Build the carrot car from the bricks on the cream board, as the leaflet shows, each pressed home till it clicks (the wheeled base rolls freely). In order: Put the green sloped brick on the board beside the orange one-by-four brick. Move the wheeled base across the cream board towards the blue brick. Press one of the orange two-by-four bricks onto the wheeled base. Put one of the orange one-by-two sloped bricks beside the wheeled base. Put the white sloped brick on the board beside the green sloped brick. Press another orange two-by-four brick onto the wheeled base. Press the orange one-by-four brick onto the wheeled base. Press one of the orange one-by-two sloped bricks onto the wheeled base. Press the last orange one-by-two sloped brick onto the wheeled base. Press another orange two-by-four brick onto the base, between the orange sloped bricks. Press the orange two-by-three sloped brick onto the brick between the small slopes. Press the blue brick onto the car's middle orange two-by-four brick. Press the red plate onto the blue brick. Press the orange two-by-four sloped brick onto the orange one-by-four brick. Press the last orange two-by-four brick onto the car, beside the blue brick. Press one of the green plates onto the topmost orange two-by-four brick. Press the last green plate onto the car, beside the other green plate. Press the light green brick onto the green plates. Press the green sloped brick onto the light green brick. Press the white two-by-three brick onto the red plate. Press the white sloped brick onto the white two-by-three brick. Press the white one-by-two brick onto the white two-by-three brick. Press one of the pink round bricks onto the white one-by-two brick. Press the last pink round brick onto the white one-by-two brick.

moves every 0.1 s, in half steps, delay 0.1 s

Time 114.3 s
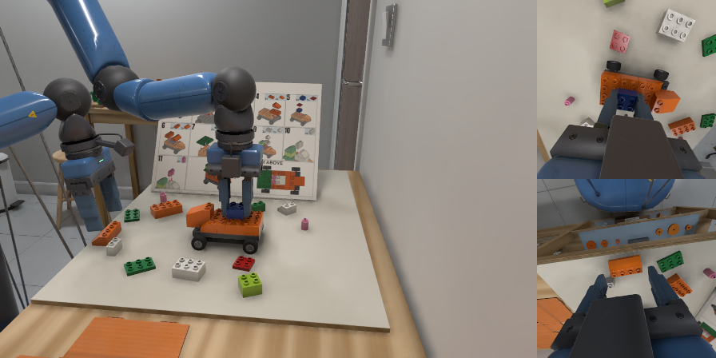C522 R422588417515599499506500600074e347544374 L486583415500600499401500512031e420531460

L499512497500500500500
L498516499
L498518499
hold
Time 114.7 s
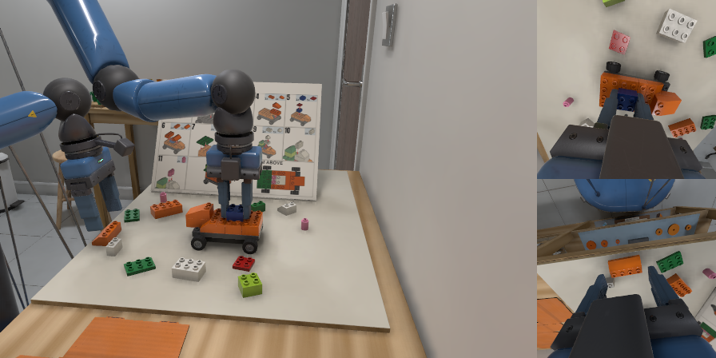C522 R421588417515599499506500600074e347544374 L486584415501600500401501512031e420531460

L497516501
hold
hold
hold
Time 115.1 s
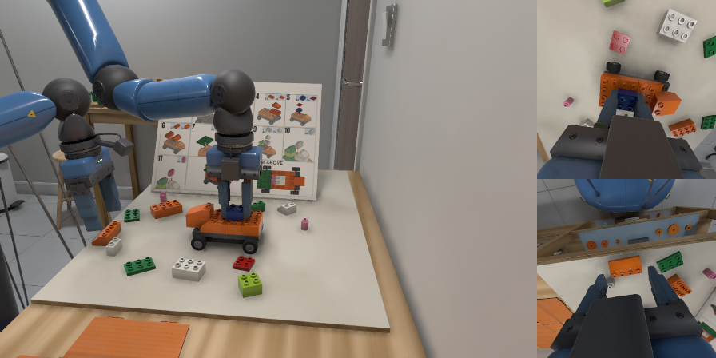C522 R421588417515599499506500600074e347544374 L486584415501600500401501512031e420531460

hold
L498508499
L498502499500500500510
L498500499500500500507
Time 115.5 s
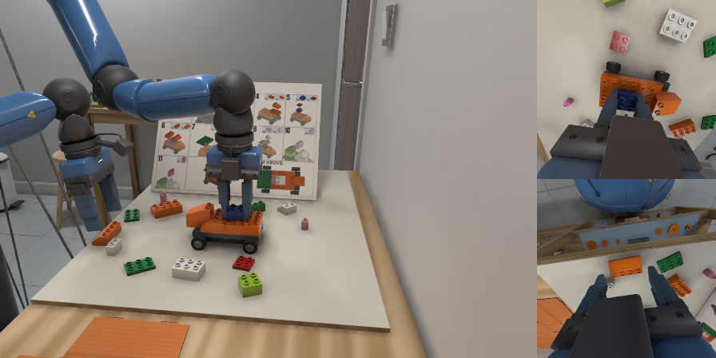C522 R421588417515599499506500600074e347544374 L486584415501600500401501512031e420531460

hold
hold
hold
L500500500
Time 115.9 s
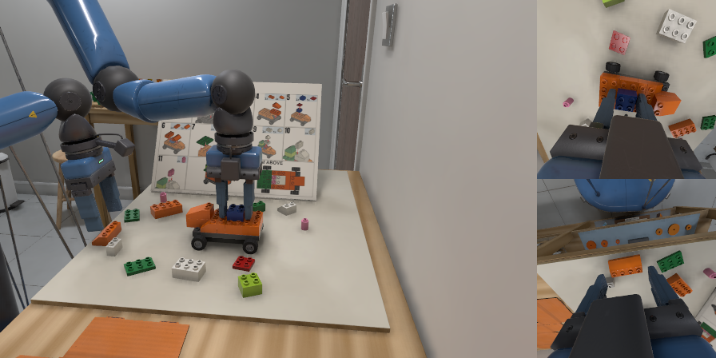C522 R422588417515599499506500600074e347544374 L485584414501600500401501512038e419531460

L500496500
L502478501
L502460496
L505454474500506500500
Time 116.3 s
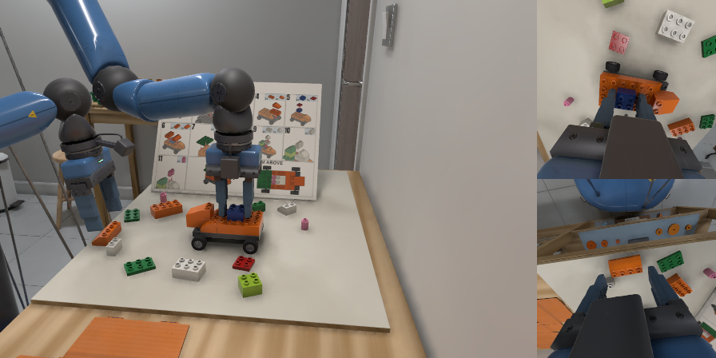C522 R422588417515599499506500600074e347544374 L485582415501600500401501512038e419531460

L511464448502514501500
L517494424502518501500
L520524417500520500504
L515544434500516500500
